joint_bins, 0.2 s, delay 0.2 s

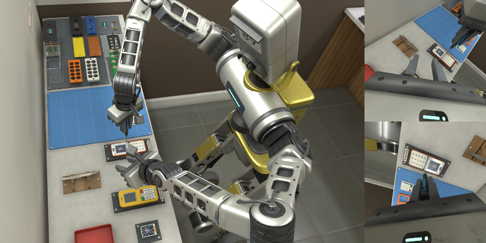R joints 121 27 -125 106 -66 66 126, 418 -113 107, -1 0 -100, 88 47 -1, 16. L joints 120 41 -132 118 -93 12 -163, 461 42 139, 37 -67 -64, -88 -48 0, 34. Torso joints 349. Base. Camera 572 534 1006, -30 -54 -78, -93 34 12

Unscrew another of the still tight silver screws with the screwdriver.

120 131 138 127 122 136 43 1 128 128 128 128 129 128 127 79 128 128 128 128
